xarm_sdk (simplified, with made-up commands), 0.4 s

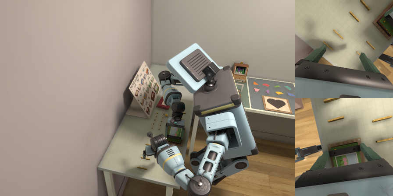R 289 36 55, 5 39 -92, 99 -13 0, 99. L 407 259 113, 14 -32 -94, -92 -38 -1, 106. Base. Camera 333 1130 1222, 10 -78 -61, -99 -13 0
right.set_servo_cartesian([289.4, 36.1, 54.9, -179.9, -23.0, 82.3])
right.set_gripper_position(762)
left.set_servo_cartesian([406.7, 259.2, 113.1, -179.4, -20.7, -67.8])
left.set_gripper_position(823)
base.move(0.0, 0.0, 0.0)

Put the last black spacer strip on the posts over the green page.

right.set_servo_cartesian([291.0, 43.8, 52.2, -180.4, -22.9, 82.5])
right.set_gripper_position(742)
